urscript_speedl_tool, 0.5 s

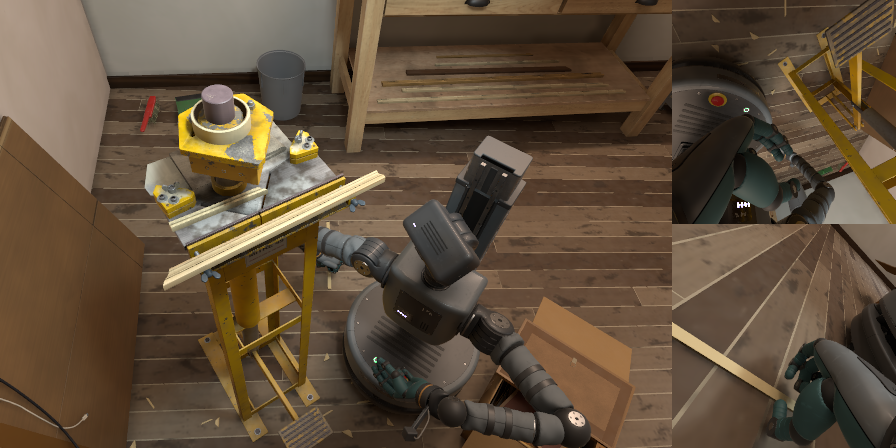R 104 1623 1040, 0 100 0, 100 0 3, 17, tips 17 24 106, 17 67 108, 6 43 74, -10 40 66, -22 39 60. L 203 1157 458, -63 0 77, 0 -100 0, 30, tips 15 -24 124, 23 -69 125, 6 -69 125, -10 -40 66, -21 -39 60. Camera 1650, 6 79 61, 100 -8 0

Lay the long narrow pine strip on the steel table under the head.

speedl(in_tool([0.000, -0.001, 0.015, 0.00, 0.00, 0.00]), a=5) # right
rq_move(225) # right
set_thumb([-0.001, 0.005, -0.002]) # right
set_index([0.001, -0.008, -0.003]) # right
set_middle([0.000, -0.001, -0.006]) # right
set_ring([-0.001, -0.001, -0.004]) # right
set_little([0.000, -0.001, -0.002]) # right
speedl(in_tool([0.000, 0.000, 0.000, 0.00, 0.00, 0.00]), a=5) # left
rq_move(175) # left
set_thumb([0.000, 0.000, 0.000]) # left
set_index([0.000, 0.000, 0.000]) # left
set_middle([0.000, 0.000, 0.000]) # left
set_ring([0.000, 0.000, 0.000]) # left
set_little([0.000, 0.000, 0.000]) # left
